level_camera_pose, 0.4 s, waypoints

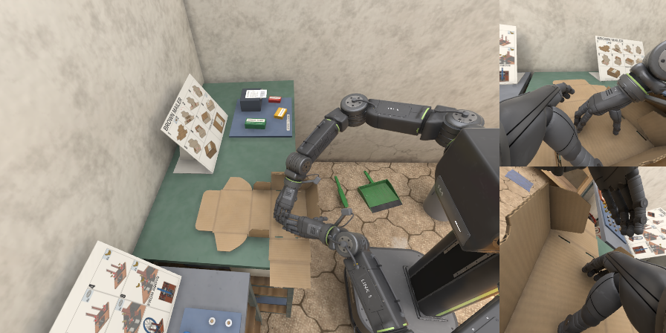R 63 830 487, -6 100 1, -45 -2 -89, 81, tips 12 -8 104, 18 86 105, 3 86 105, -11 86 103, -23 85 87. L 108 749 424, -4 66 75, 99 15 -8, 81, tips 13 31 89, 18 -110 89, 3 -111 91, -10 -112 88, -26 -105 70. Base. Camera 844, -7 75 66, 100 10 0
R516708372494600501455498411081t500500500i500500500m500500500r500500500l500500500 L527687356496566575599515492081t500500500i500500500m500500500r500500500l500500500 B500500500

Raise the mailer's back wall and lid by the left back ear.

R516711372496600503455501411066t501505501i500499500m499491502 L520692357490565575597525492081t499500500l501500500
